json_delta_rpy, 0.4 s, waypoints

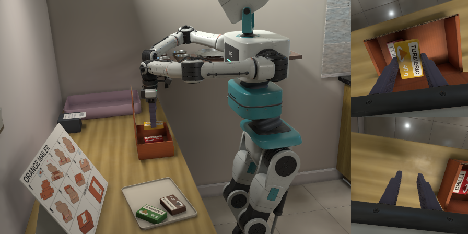R 467 -294 921, -1 -1 -100, 1 100 -1, 36. L 495 -65 917, -1 1 -100, 13 99 1, 53. Base. Camera 657 1623 1554, -15 -93 -34, -98 17 -5

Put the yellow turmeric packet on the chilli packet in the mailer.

{"right": {"position": {"x": -0.7, "y": 0.4, "z": -0.1}, "rotation": {"roll": 0.1, "pitch": 0.0, "yaw": 0.0}}, "left": {"position": {"x": 3.8, "y": -36.2, "z": -50.0}, "rotation": {"roll": -0.6, "pitch": -0.2, "yaw": 6.0}, "grip": 0.40}}
